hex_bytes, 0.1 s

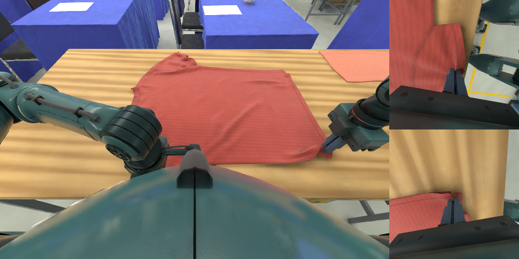R 379 388 220, 1 100 -2, 1 -2 -100, 3. L -86 387 125, -1 100 1, -10 1 -99, 3. Base. Head 0 54. Camera 1217, 0 81 59, 100 0 0

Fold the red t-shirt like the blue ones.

800800800800800800FEA800800800800800800FD8800800800800800
